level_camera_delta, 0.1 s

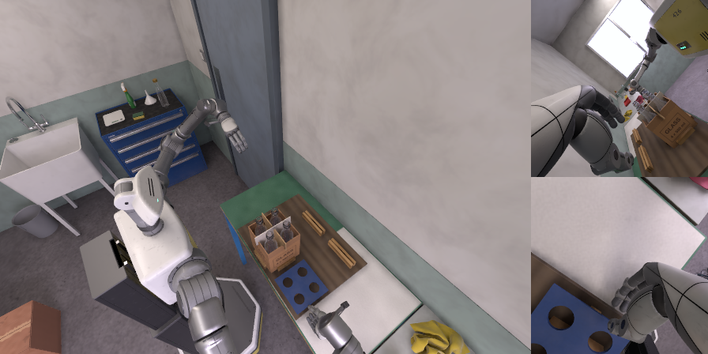R 98 1086 259, -44 57 69, 31 82 -48, 20, tips 16 33 134, 25 69 136, 6 69 135, -11 69 131. L -187 730 883, 39 87 -29, -33 43 84, 49, tips 13 -18 134, 25 -83 136, 6 -84 135, -12 -84 132. Base. Camera 1135, -6 73 68, 100 8 0

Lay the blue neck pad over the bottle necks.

R491508514500500500499t500499500i500500500m500500500r500500500 L500500500500500500501t500499500i500500500m500501500r500500500 B500500500
